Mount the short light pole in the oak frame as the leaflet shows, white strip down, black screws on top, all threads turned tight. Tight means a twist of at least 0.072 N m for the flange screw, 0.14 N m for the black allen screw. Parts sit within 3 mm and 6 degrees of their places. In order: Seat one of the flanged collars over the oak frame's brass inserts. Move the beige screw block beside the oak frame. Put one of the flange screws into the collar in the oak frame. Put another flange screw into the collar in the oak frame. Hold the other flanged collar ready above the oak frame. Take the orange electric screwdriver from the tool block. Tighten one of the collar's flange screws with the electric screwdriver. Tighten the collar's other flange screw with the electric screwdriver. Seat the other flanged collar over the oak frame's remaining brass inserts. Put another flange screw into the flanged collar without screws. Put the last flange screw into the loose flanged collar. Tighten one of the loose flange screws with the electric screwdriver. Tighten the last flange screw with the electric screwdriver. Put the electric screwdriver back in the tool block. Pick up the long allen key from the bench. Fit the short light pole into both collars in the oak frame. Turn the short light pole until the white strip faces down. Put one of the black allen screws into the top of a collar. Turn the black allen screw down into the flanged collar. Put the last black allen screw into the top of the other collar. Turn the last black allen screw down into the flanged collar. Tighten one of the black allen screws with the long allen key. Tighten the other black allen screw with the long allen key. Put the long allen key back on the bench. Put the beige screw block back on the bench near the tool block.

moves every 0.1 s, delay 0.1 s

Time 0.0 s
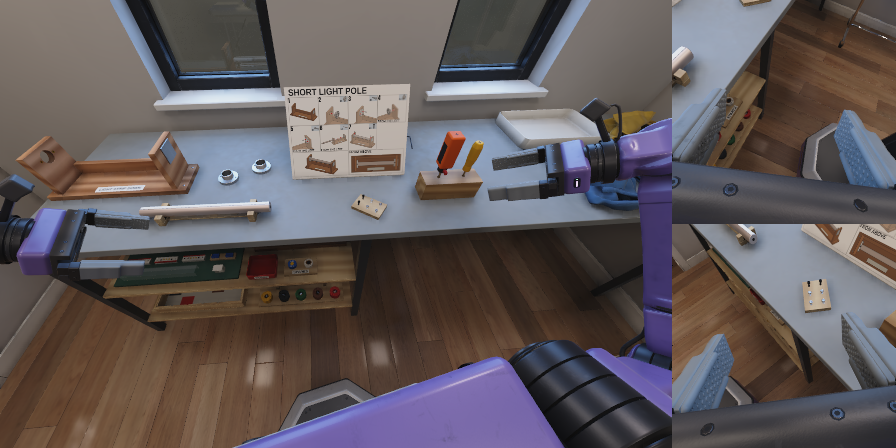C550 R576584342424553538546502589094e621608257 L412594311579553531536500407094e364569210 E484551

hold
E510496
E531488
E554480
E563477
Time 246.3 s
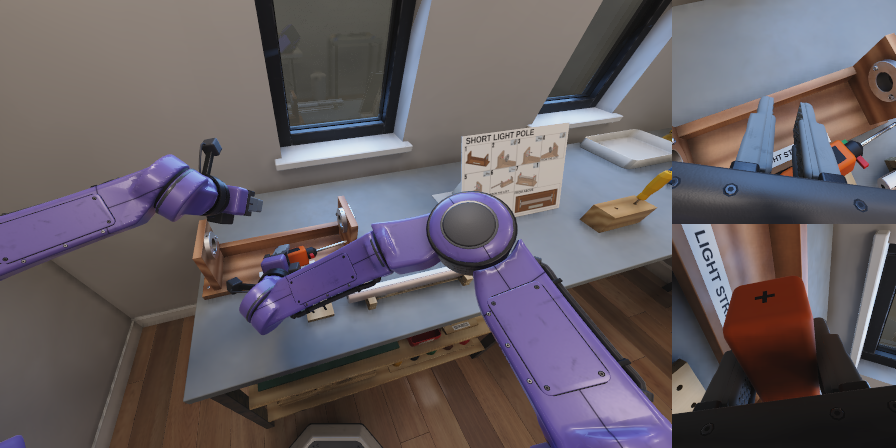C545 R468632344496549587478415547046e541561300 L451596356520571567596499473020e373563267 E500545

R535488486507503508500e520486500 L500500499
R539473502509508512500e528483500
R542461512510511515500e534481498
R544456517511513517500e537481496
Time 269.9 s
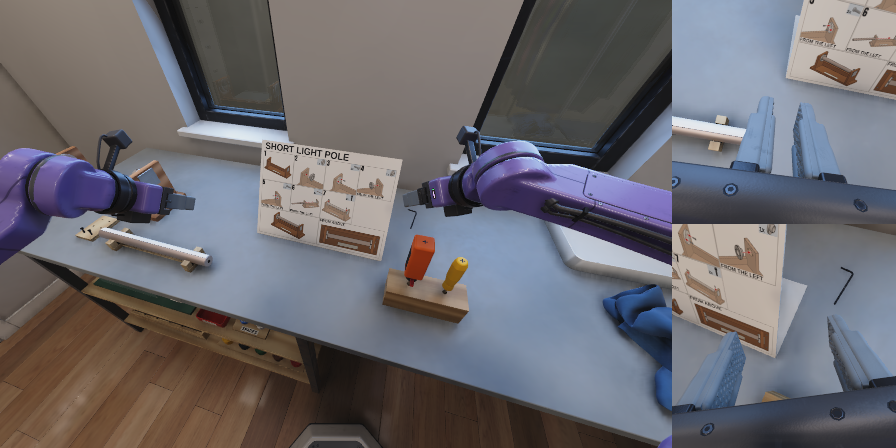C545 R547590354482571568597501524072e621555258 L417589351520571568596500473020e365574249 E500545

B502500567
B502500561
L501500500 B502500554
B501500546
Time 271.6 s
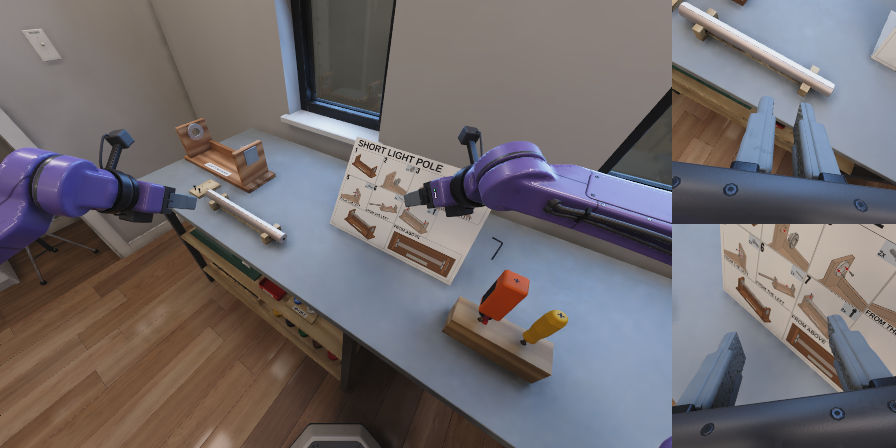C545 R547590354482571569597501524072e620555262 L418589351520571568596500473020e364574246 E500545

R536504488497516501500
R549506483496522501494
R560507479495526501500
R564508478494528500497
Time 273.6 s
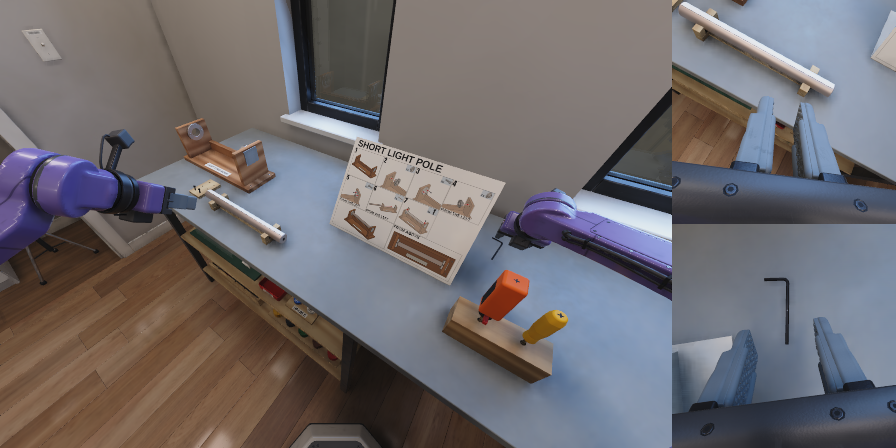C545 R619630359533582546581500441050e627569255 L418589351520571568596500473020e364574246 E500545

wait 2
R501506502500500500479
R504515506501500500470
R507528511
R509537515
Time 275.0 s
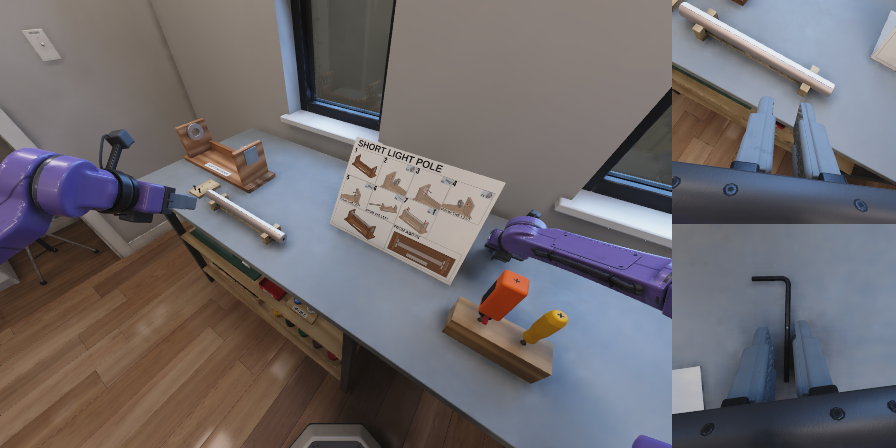C545 R624653366533582547581500442020e622571266 L418589351519571568596500473020e364574246 E500545

hold
R500500500500500499480
R500500500
R500500500500500500500
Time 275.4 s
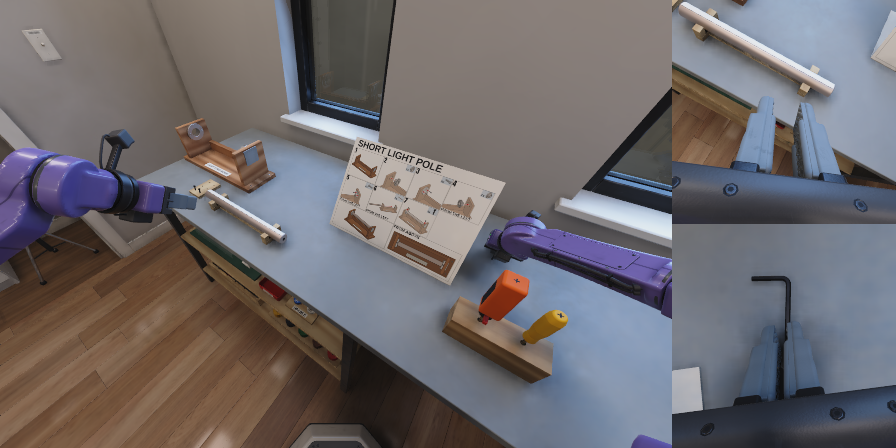C545 R624653366534582547581500442003e622571267 L418589351520571568596500473020e364574246 E500545

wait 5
R500501500
hold
hold
R500497500
R500490500
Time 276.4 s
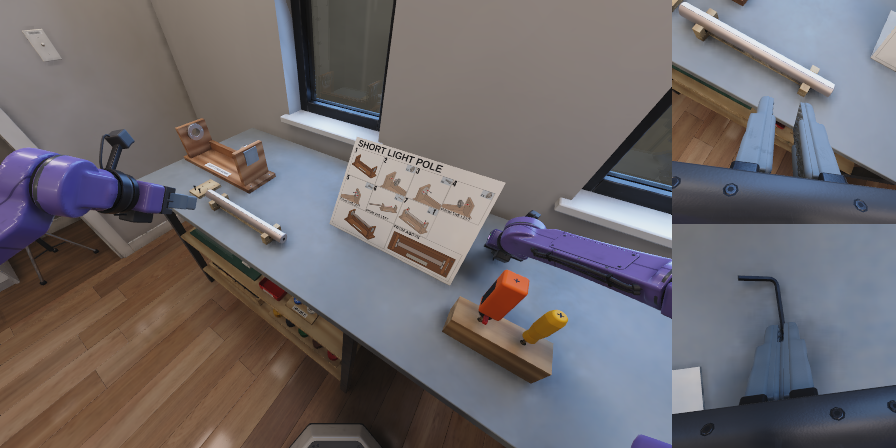C545 R624653366533582547581500442003e622571267 L418589351520571568596500473020e364574246 E500545

R498478498
R496466494
R492455489
R489449485
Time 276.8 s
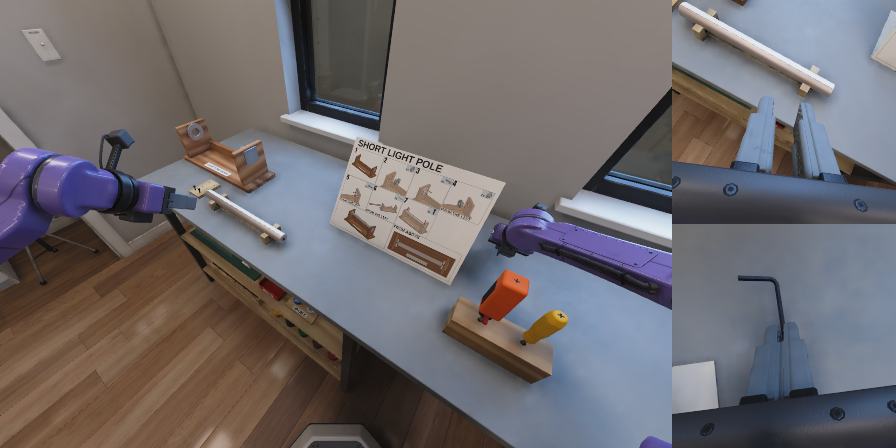C545 R623644365533582547581500442003e623570264 L418589351520571568596500473020e364574246 E500545

R485448481500498500500
R481449478501496500500
R477452474501493499500
R474454472501491499500
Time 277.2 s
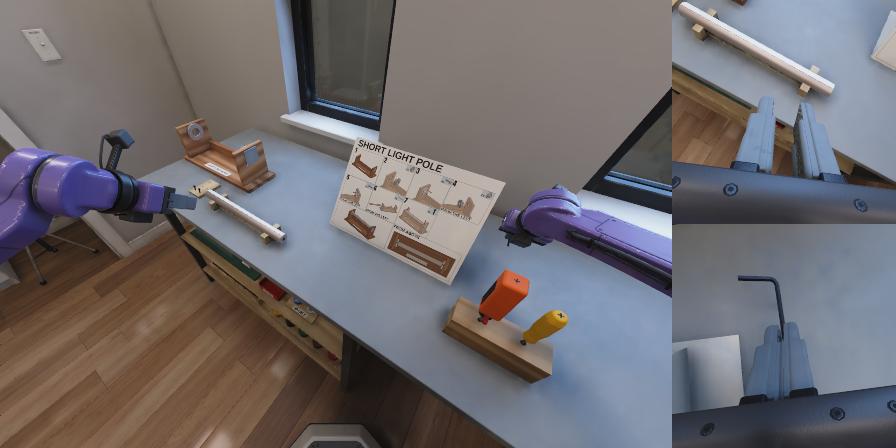C545 R617625358532581549583501445003e627568254 L418589351520571568596500473020e364574246 E500545

R471455470501490500500
R470455470502490500500
R470456469502490500500
R470457470502489499500
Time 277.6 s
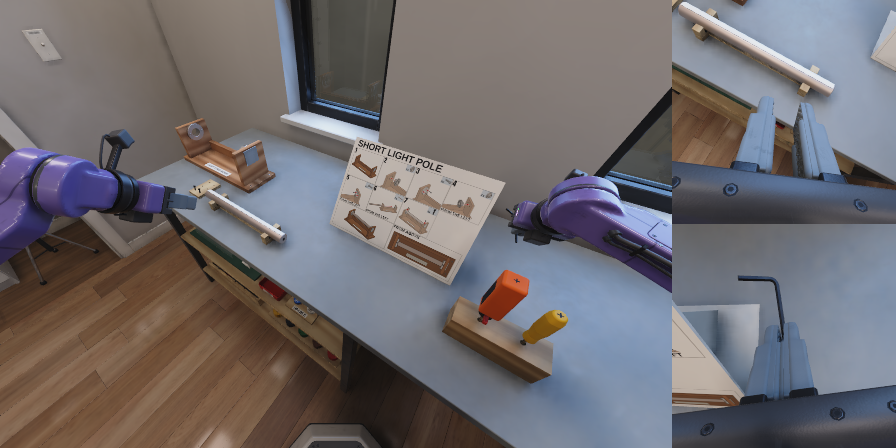C545 R606608347526580555590502456003e630573243 L418589351520571568596500473020e364574246 E500545

R467461475502488499500
R463466483502487499500
R456475495502485500500
R450484507503483500500
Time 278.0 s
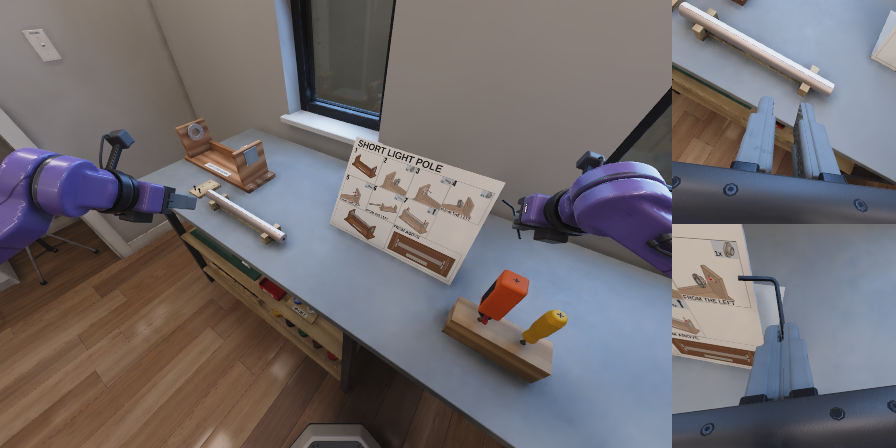C545 R594593338518577561596501471003e631575239 L418589351519571568596500473020e364574246 E500545

R444492517503482500500e493473522
R441496522504480500500
R439498524504479500500
R440498524505479500500
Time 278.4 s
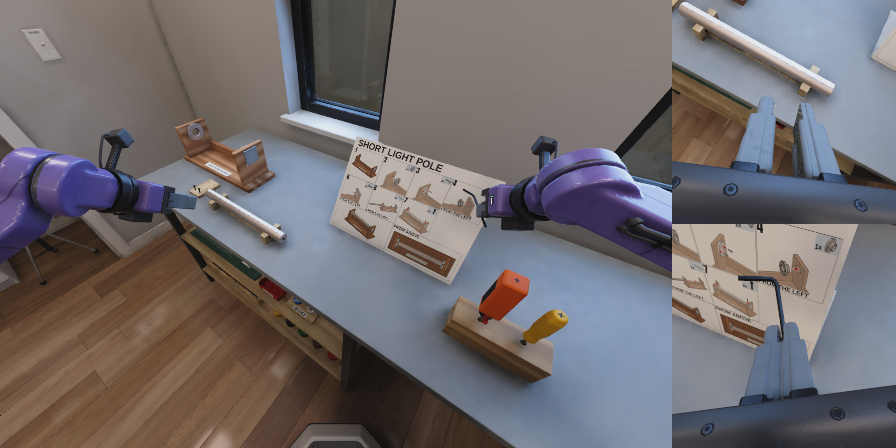C545 R573590345503575566600501494003e628565247 L418589351519571568596500473020e364574246 E500545

R442498522504481500500
R447498520504482500500
R458499516503486500500
R471499511503490501500
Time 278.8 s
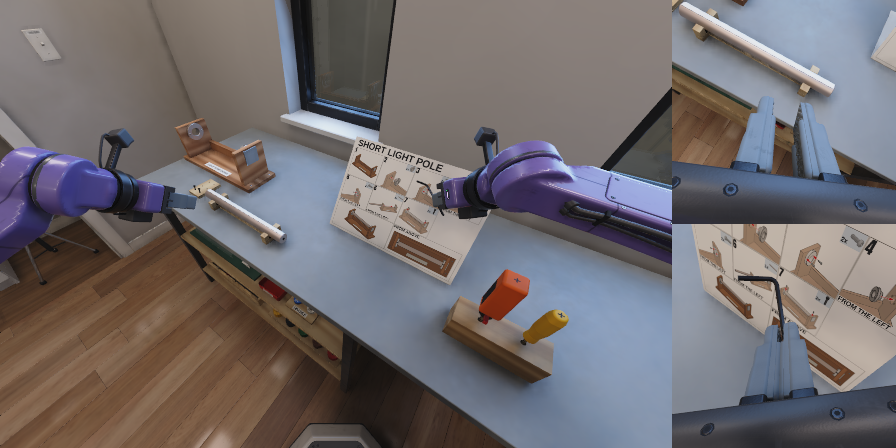C545 R552589353488572568598500518003e622555258 L418589351519571568596500473020e364574246 E500545

R485499506
R495499502501498500500
R499500500500499500500
hold
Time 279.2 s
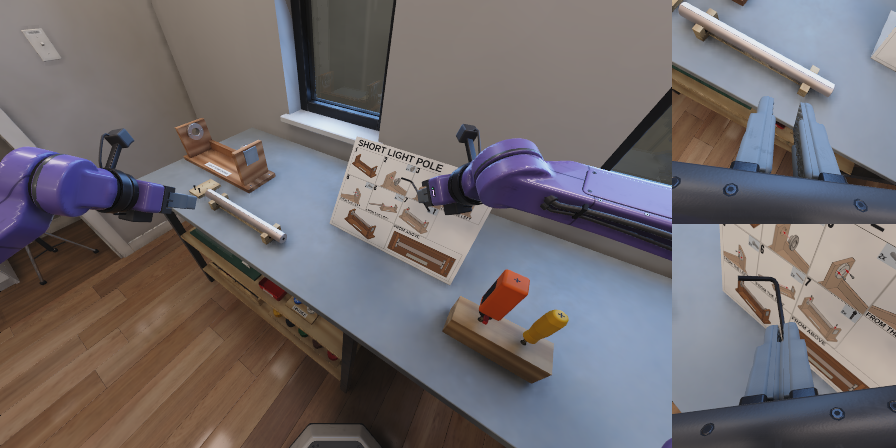C545 R547589355483571569597500524003e619552262 L418589351519571568596500473020e364574246 E500545

hold
hold
B500500502
B500500508
B500500517
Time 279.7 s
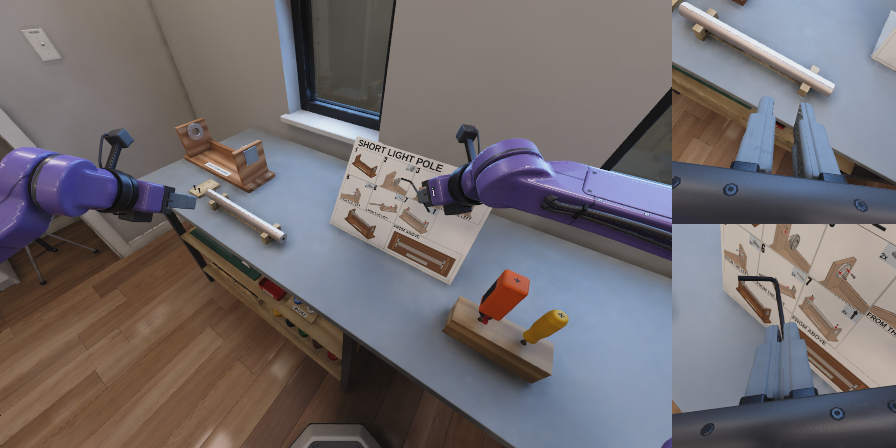C545 R547589355483571568597500525003e619553262 L418589351520571568596500473020e364574246 E500545

B500500527
L498500499 B500500536
R498500501 B500500544
B500500551
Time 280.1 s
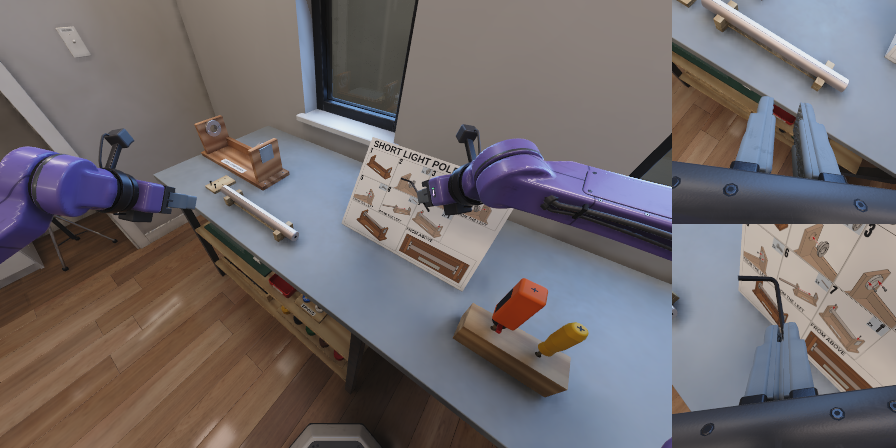C545 R547589355482571568597500525003e619553262 L417589351519571568596500473020e364574246 E500545

B500500558
B500500564
L499500499 B500500570
R499499499 B500500575
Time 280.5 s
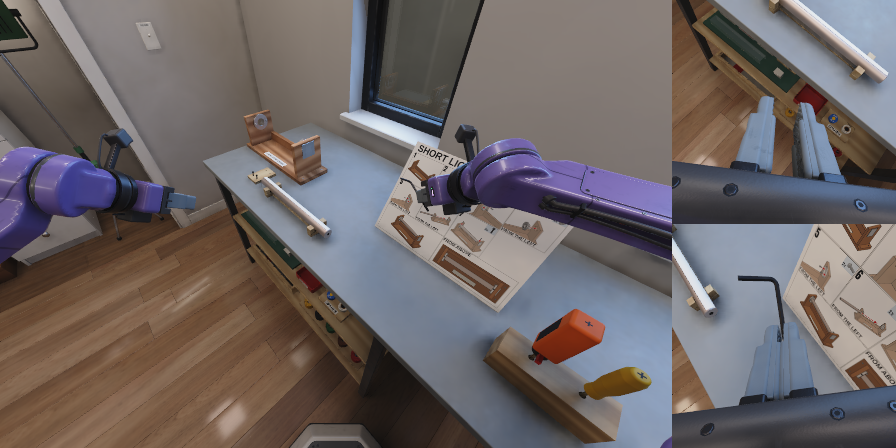C545 R546589355483571568597500525003e619552262 L417589351519571568596500473020e364574246 E500545

B500500578
B500500581
B500500583
R500500500 B500500584
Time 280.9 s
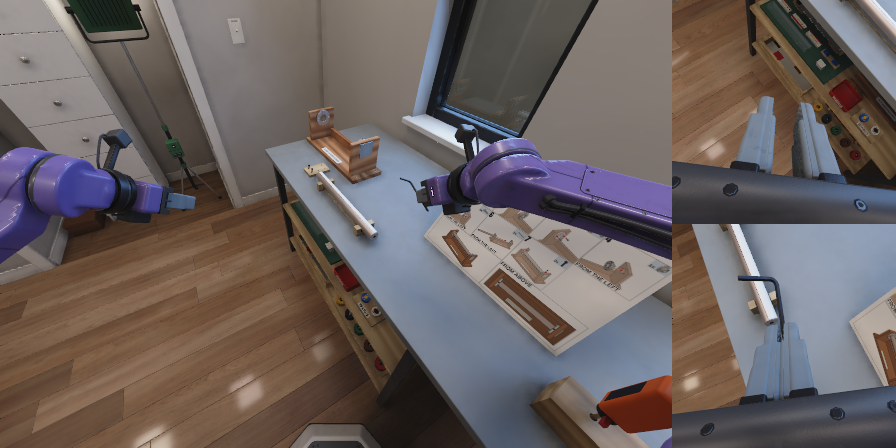C545 R546589355483571568597500525003e619552262 L417589351520571568596500473020e364574245 E500545

B500500584
B500500583
B500500581
B500500577
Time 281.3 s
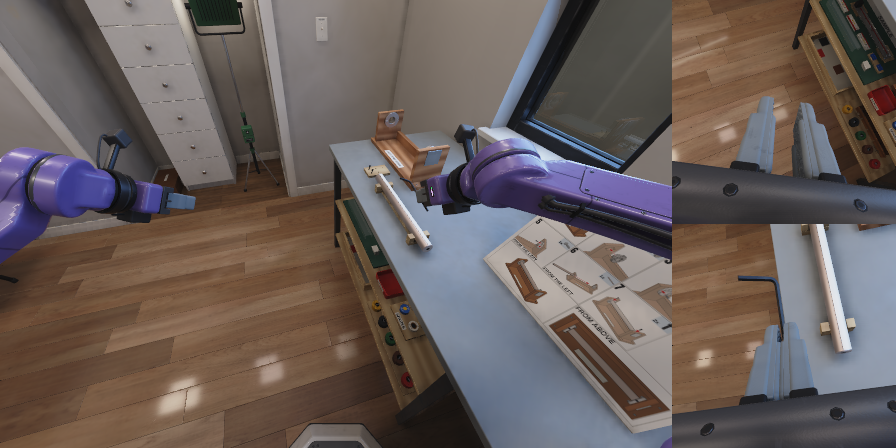C545 R546589355483571568597500525003e619552262 L417589351520571568596500473020e364574245 E500545

B500500573
B500500568
B500500562
B500500555
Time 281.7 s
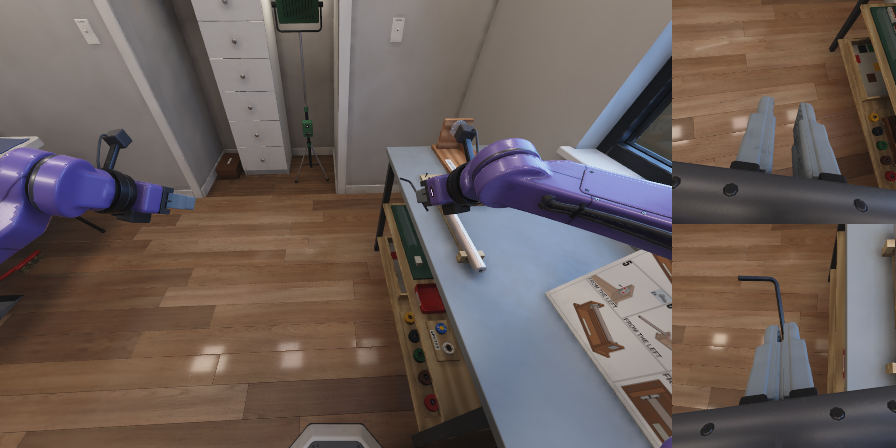C545 R546589355483571568597500525003e619552262 L417589351520571568596500473020e364574245 E500545

B500500548
R502500500 L501500500 B500500540
L501500501 B500500532
B500500523
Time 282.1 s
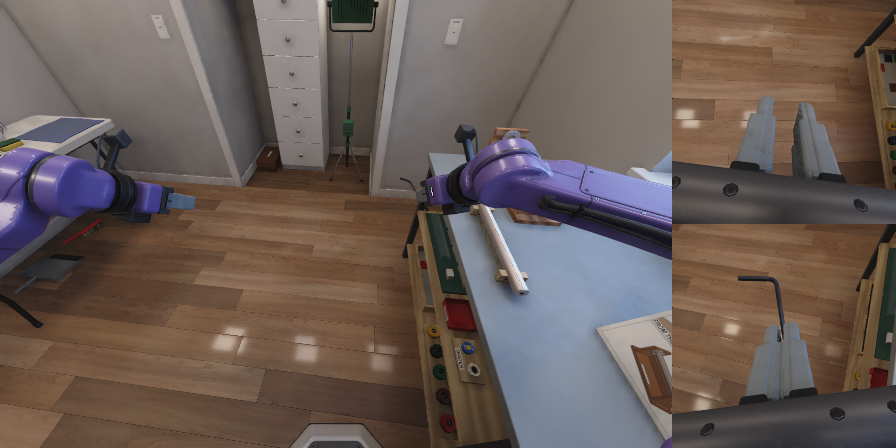C545 R546589355483571568597500525003e619552262 L417589351520571568596500473020e364574245 E500545

R501500499 B500500514
R502500499 L502500500
B503500501
B508500499
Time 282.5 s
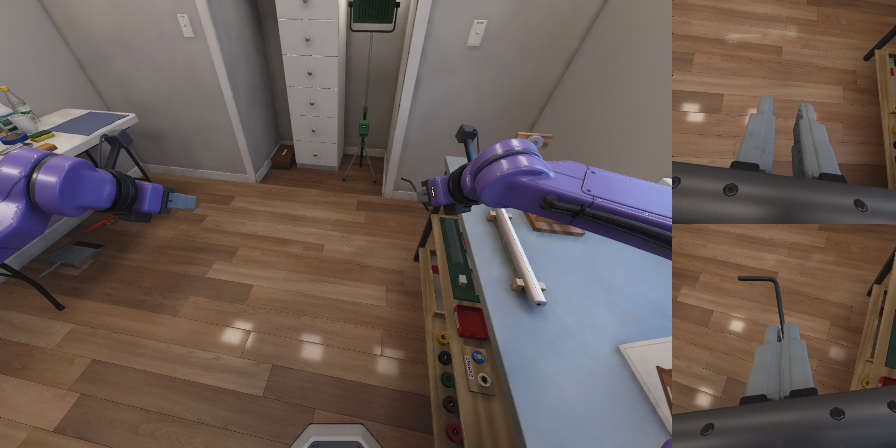C545 R547589355483571568597500525003e619553262 L417589351520571568596500473020e364574246 E500545

R500500501 B515500500
B521500500
B526500500
B531500499
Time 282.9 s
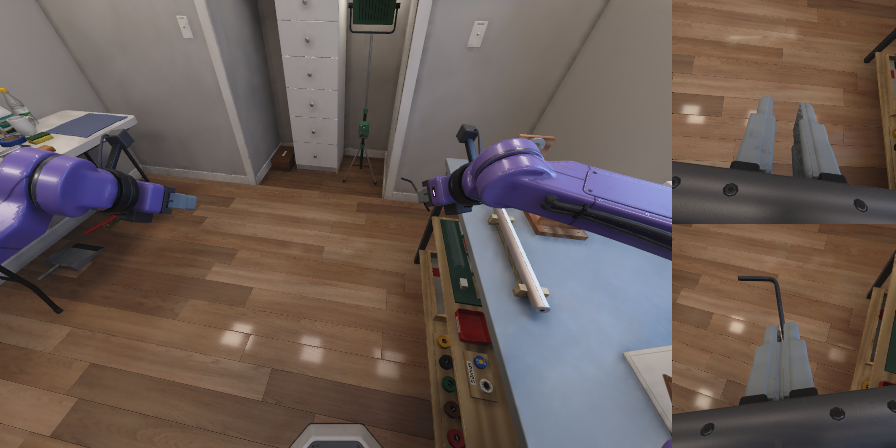C545 R547589355483571568597500525003e619553262 L418589351519571568596500473020e364574246 E500545

B537500500
B542500500
B546500500
B551500500
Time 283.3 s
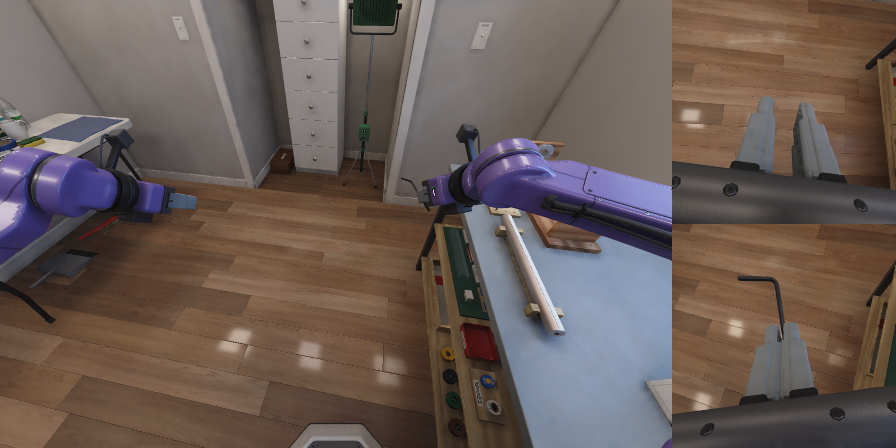C544 R547589355483571569597500525003e619553262 L418589351519571568596500473020e364574246 E500545

L500500501 B555500500
B559500500
B562500500
B566500500
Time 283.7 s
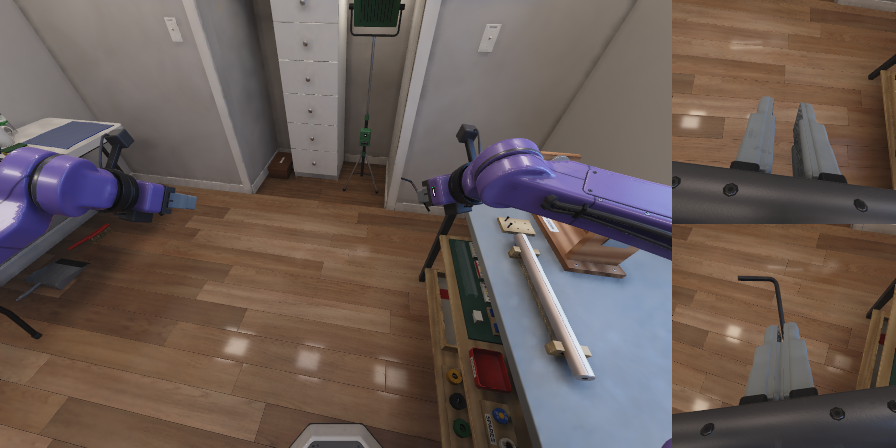C545 R547589355483571568597500525003e619553262 L418589351520571568596500473020e364574246 E500545

B569500500
B571500500
B572500500
B574500500
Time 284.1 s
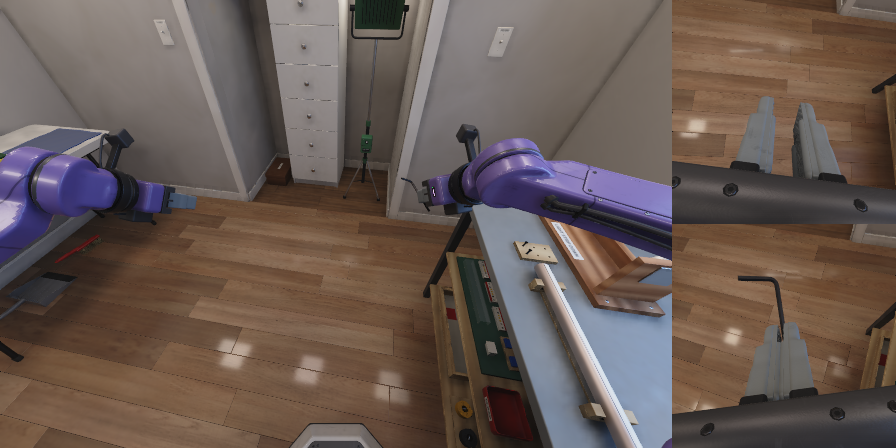C545 R547589355483571568597500525003e619553262 L418589351520571568596500473020e364574246 E500545

B575500500
B576500500
B576500500
B576500500
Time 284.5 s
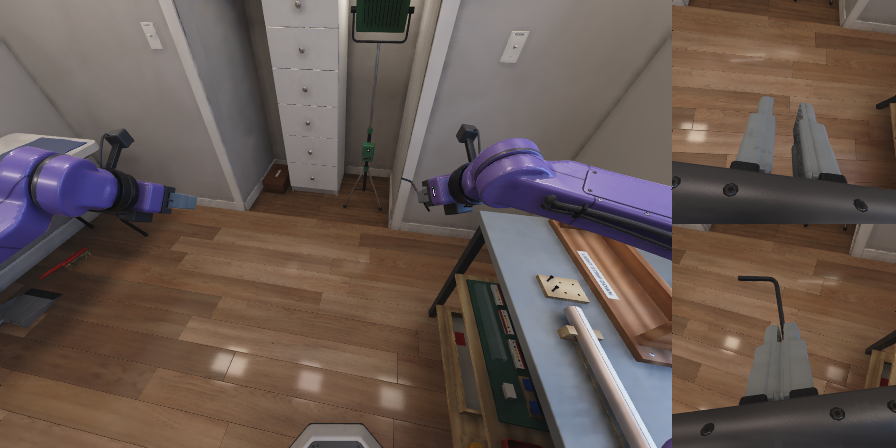C545 R547589355483571568597500525003e619553262 L418589351520571568596500473020e364574246 E500545

B574500500
B573500500
B572500500
B570500500
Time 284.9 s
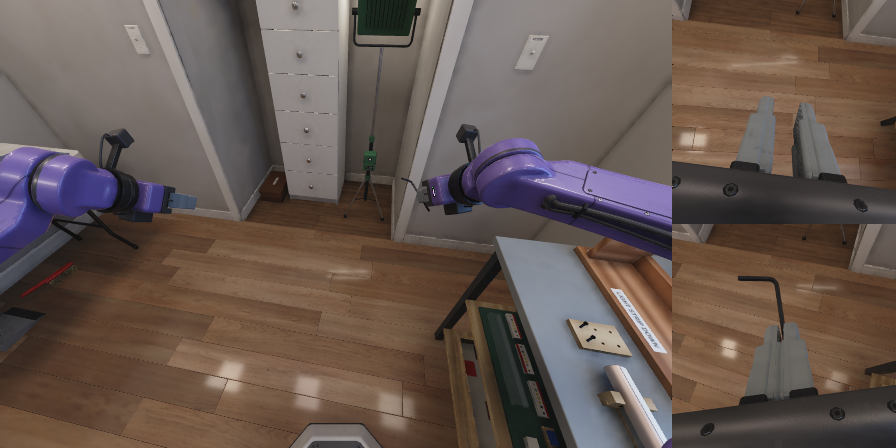C545 R547589355483571568597500525003e619553262 L418589351520571568596500473020e364574246 E500545

B567500500
B564500500
B560500500
B556500500
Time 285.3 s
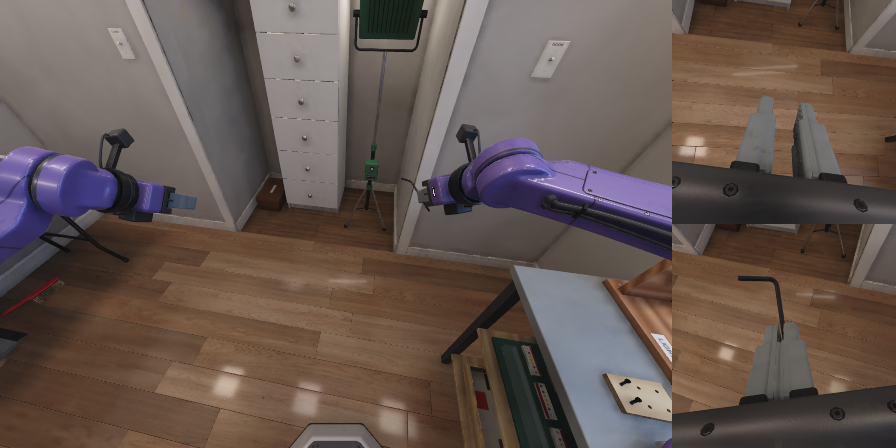C545 R547589355483571568597500525003e619553261 L418589351520571568596500473020e364574246 E500545

B553500500
B549500500
B544500500
B539500500
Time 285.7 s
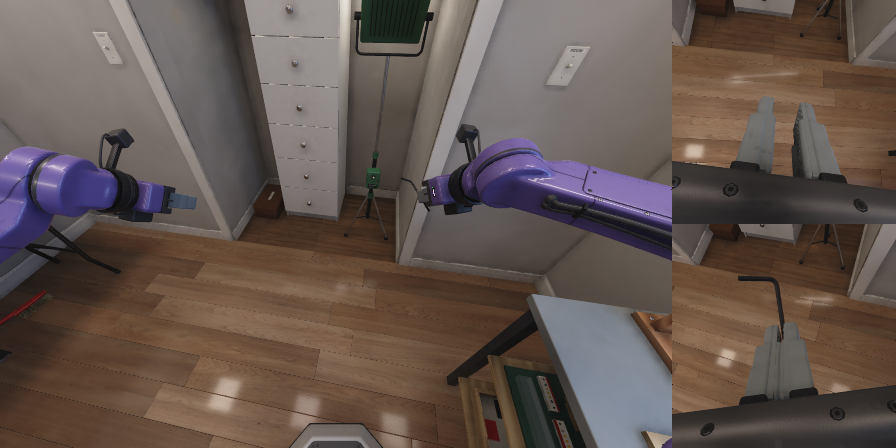C545 R547589355483571568597500525003e619553261 L418589351520571568596500473020e364574246 E500545

B534500500
B528500500
B522500500
B517500500
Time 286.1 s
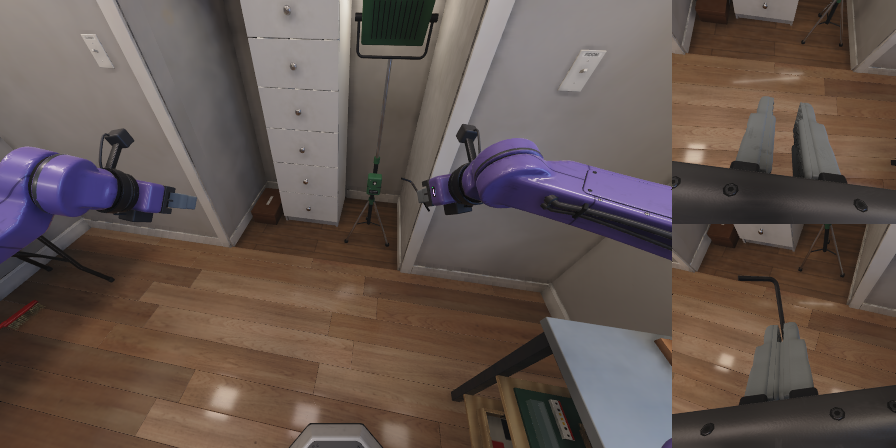C545 R547589355483571568597500525003e619553261 L418589351520571568596500473020e364574245 E500545

B511500500
B506500500
B502500498
B501500494
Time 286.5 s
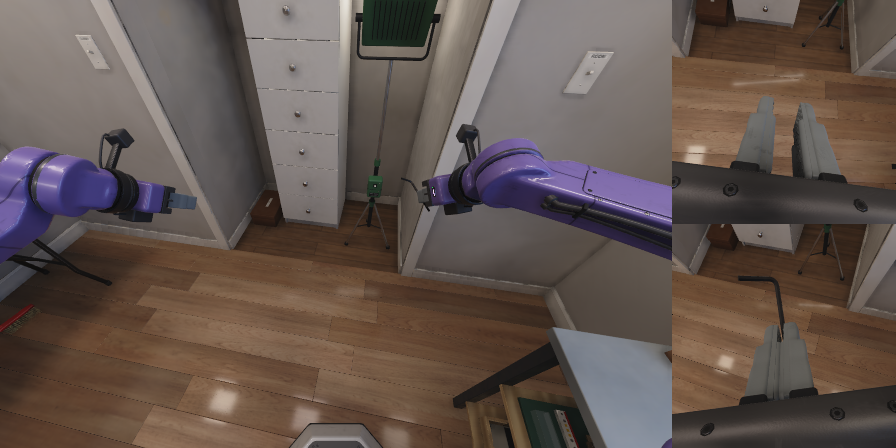C545 R547589355483571568597500525003e619553261 L418589351520571568596500473020e364574245 E500545

B502500487
B504500480
R501501501 B506500473
B508500468
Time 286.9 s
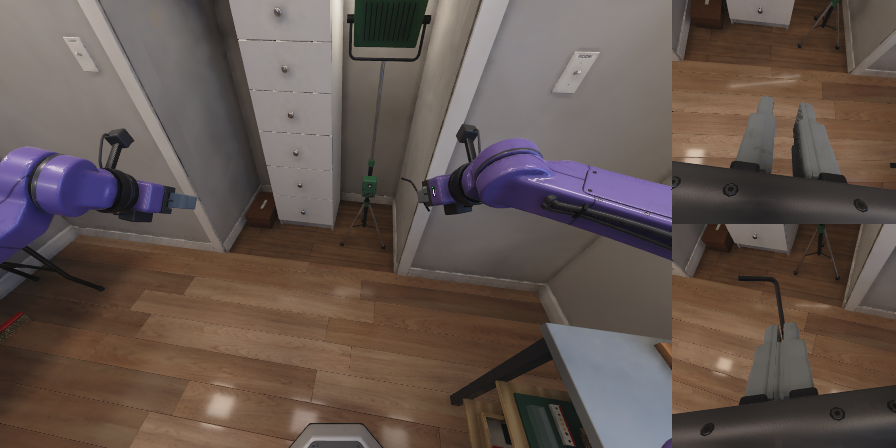C545 R547589355483571568597500525003e619553262 L418589351520571568596500473020e364574246 E500545

L501500501 B509500462
B509500457
R501500500 B510500451
B512499446
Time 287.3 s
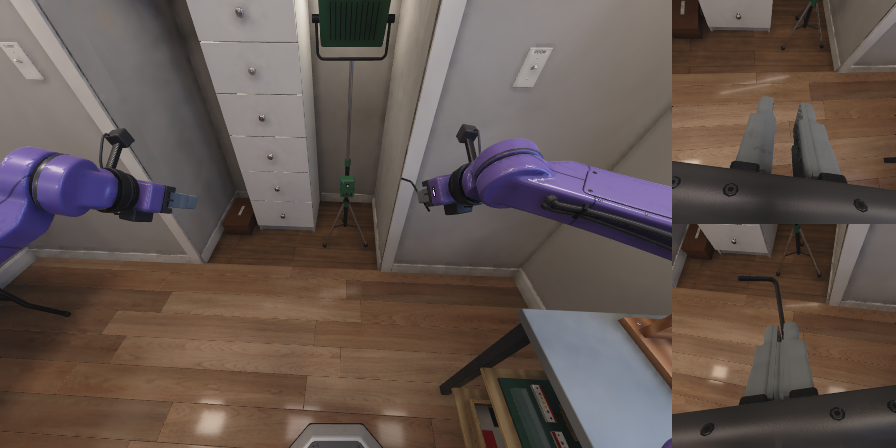C545 R547589355483571568597500525003e619553262 L418589352520571568596500473020e364574246 E500545

L501500500 B514499441
R501500500 L502500501 B515499437
B515499433
B516499429
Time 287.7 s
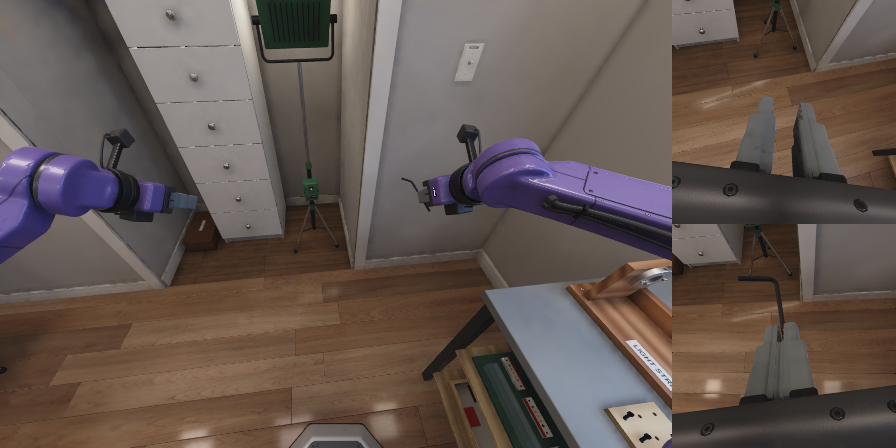C545 R547589355483571568597500525003e619553261 L418589352520571568596500473020e364574246 E500545

R501500499 B517499426
B517499422
R501501500500501500500 B518499419
R501500500 B519498417
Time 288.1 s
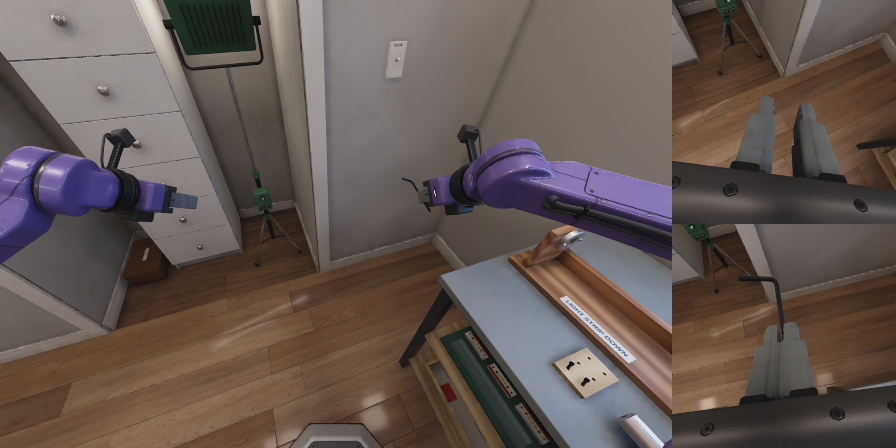C545 R547589355483571568597500525003e620553261 L418589352520571568596500473020e364573246 E500545

B519498415
B519498414
B519498414
B520498414
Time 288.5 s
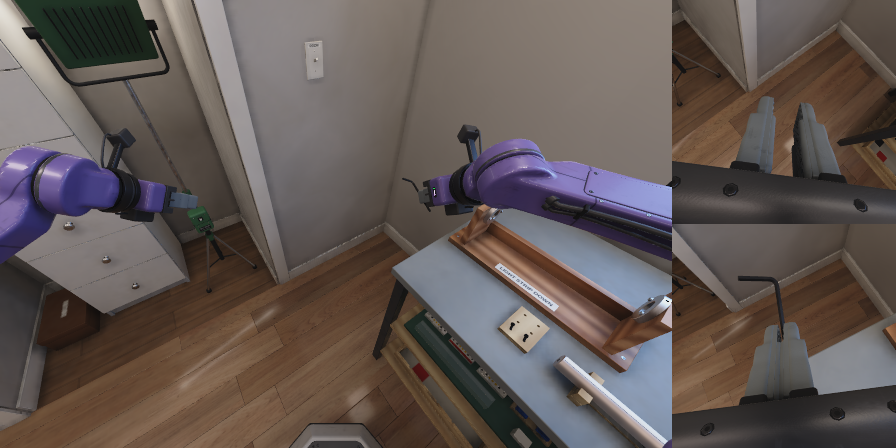C545 R547589355483571568597500524003e619553261 L418589352520571568596500473020e364573246 E500545

B520498413
B519498414
B519498415
L501499499 B519498417
